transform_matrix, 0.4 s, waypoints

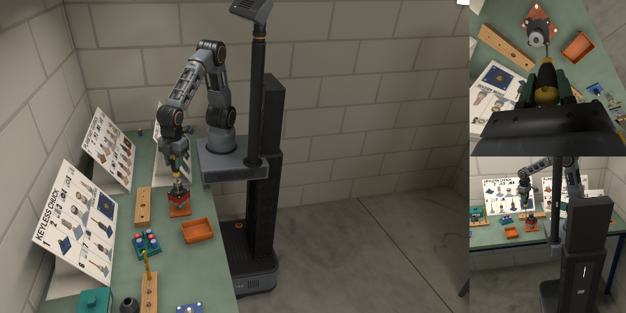R 287 313 267, 2 3 -100, -84 54 0, 32. Base. Camera 253 1312 915, -16 -83 -54, -98 19 1
matrix: -0.542 -0.840 0.016 0.287 -0.839 0.543 0.031 0.313 -0.035 0.003 -0.999 0.267; gripper: 0.032
base: 0.000 0.000 0.000

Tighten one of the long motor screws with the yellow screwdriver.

matrix: -0.774 -0.633 0.028 0.287 -0.632 0.774 0.021 0.312 -0.035 -0.001 -0.999 0.261; gripper: 0.024
